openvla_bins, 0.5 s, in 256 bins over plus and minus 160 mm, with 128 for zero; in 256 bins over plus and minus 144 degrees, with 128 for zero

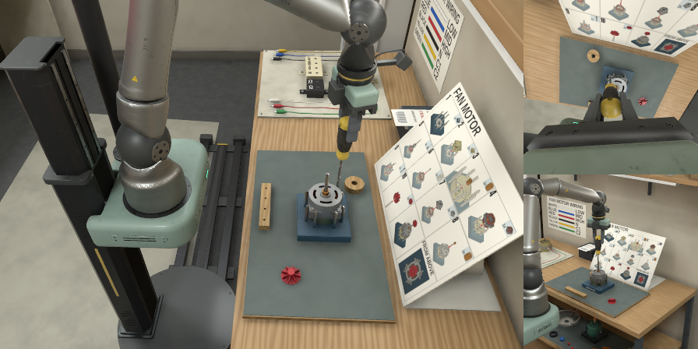R 173 -90 871, 3 72 69, 25 67 -70, 31. Base. Camera 802, -2 -72 -69

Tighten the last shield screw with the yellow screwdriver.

128 130 126 129 167 166 50 128 128 128
